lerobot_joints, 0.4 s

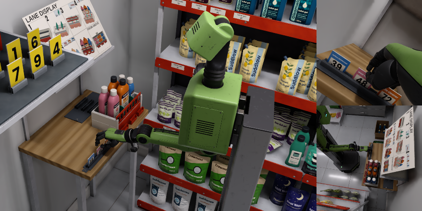R joints -12 7 102 -24 10, 496 -198 906, 48 1 -88, 88 -6 48, 7, tips 19 58 116, 21 80 126, 4 80 125, -10 38 59. Torso joints 851. Base. Camera -9 1077 2125, 17 -80 -58, -97 -25 7
{"j1.pos": -12.2, "j2.pos": 7.2, "j3.pos": 101.8, "j4.pos": -24.3, "j5.pos": 10.5, "grip.pos": 8, "thumb_x.pos": 19.1, "thumb_y.pos": 57.9, "thumb_z.pos": 116.3, "index_x.pos": 21.0, "index_y.pos": 80.3, "index_z.pos": 125.6, "middle_x.pos": 4.0, "middle_y.pos": 80.1, "middle_z.pos": 125.3, "ring_x.pos": -9.8, "ring_y.pos": 37.7, "ring_z.pos": 58.8, "t1.pos": 851.4, "forward.pos": 0.0, "left.pos": 0.0, "turn_left.pos": 0.0}

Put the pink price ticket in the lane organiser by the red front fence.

{"j1.pos": -11.5, "j2.pos": 6.9, "j3.pos": 98.3, "j4.pos": -21.5, "j5.pos": 10.1, "grip.pos": 8, "thumb_x.pos": 19.1, "thumb_y.pos": 57.9, "thumb_z.pos": 116.2, "index_x.pos": 20.9, "index_y.pos": 80.5, "index_z.pos": 125.6, "middle_x.pos": 3.9, "middle_y.pos": 80.1, "middle_z.pos": 125.2, "ring_x.pos": -9.8, "ring_y.pos": 37.8, "ring_z.pos": 58.9, "t1.pos": 851.4, "forward.pos": 0.0, "left.pos": 0.0, "turn_left.pos": 0.0}
